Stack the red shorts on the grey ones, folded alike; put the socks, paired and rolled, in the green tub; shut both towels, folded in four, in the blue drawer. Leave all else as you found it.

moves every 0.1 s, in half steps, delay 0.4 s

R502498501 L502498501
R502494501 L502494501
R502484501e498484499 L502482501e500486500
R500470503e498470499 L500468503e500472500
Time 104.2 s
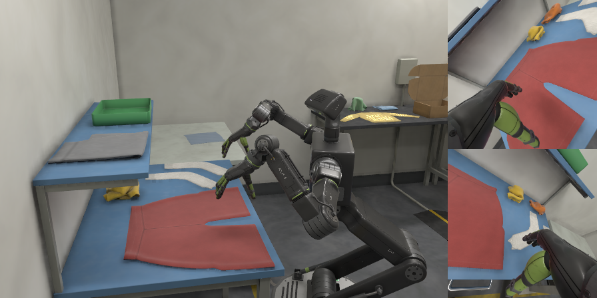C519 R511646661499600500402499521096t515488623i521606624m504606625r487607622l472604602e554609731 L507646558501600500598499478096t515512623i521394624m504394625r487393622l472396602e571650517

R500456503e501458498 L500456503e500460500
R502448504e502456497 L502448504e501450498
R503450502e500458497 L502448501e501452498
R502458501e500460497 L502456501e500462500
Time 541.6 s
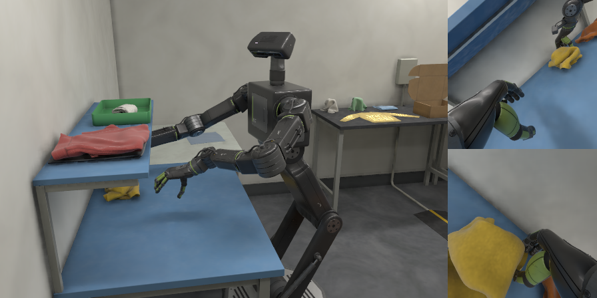C519 R367683667495600499403495477046t515516624i521578625m504578625r487578622l472580610e462622706 L444658591466594502594534494067t515494624i521412625m504412625r488411622l473411609e532604531

Rt500509498i500493499m500494500r500495500l500494500
Rt499498501i500498500r500495500
Rt499493503i500501501m500499501r500498500l500498500
Rt499487504i500505501m500502501r500502500l500502500
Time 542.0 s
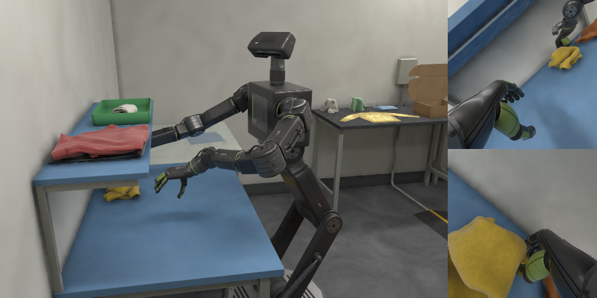C519 R367683666495600499403495477024t516532622i521569624m504573624r487572622l472575610e462622705 L444658591466594502594535494067t515494624i521412625m504412625r488411622l473411609e532604531

Rt499484504i500507502m500504501r500505500l500505500
Ri500507502
Rt499492501i500506501m500503501
hold
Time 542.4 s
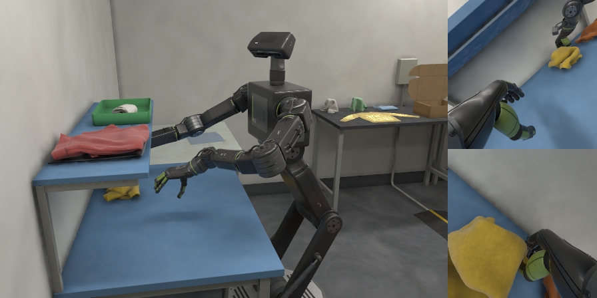C519 R367683666495600499403494477014t516537621i521564624m504568624r487567622l472569610e462622705 L444658591466594502594535494067t515494624i521412625m504412625r488411622l473411609e532604531

Ri500503500
Rt500501500i501500500r500495500l501496500
Rt501511498i500494499m500497499r500494500l501494500
Rt502523494i500487497m500494498
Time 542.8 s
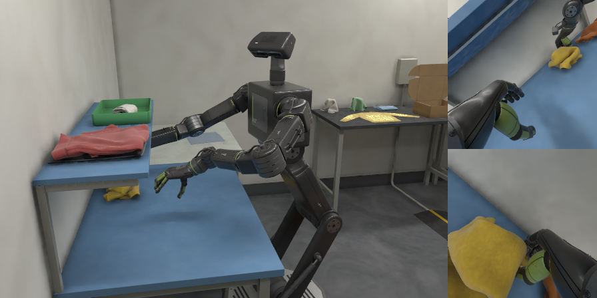C519 R367683666495600499403494477033t515523624i521571626m504571625r487572622l472574610e462622706 L444658591466594502594535494067t515494624i521412625m504412625r488411622l473411609e532604531

Rt503532489i499482495m500491497
Rt503530487i499483494m500491497r500498500l500498500
Rt502518493i499488497m500493499r500496500l500497500
Rt502513495i500489498l500496500
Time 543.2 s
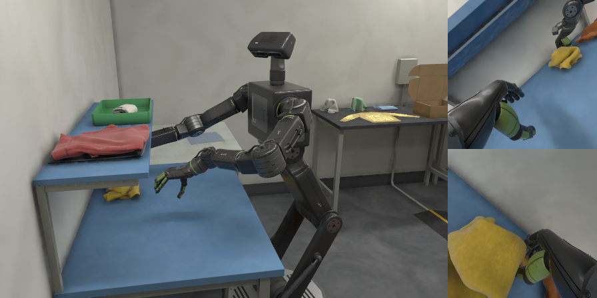C519 R367683666495600499403494477028t515527623i521570625m504570625r487568622l473570610e462622706 L444658591466594502594535494067t515494624i521412625m504412625r488411622l473411609e532604531

Rt501511496r500496500l500496500
R504496501t501507498i500491498m500497500r500496500l500495500
Rt500503499i499493498r500496500
Rt500500501i499495499m500499501l500497500
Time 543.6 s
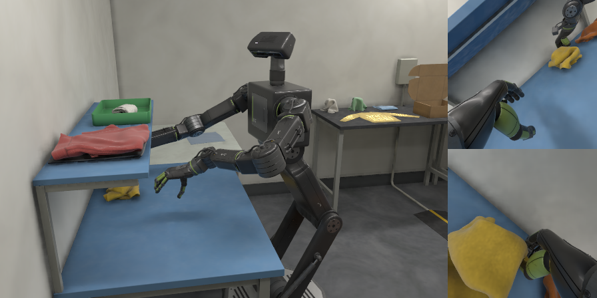C519 R367683666495600499403494477004t516544620i520562624m504562623r487564622l473566610e462622705 L444658591466594502594535494067t515494624i521412625m504412625r488411622l473411609e532604531

Rt499498501i500496499r500498500
Rt499496502i500498500m500500501
Rr500498500l500499500
Rt500497501
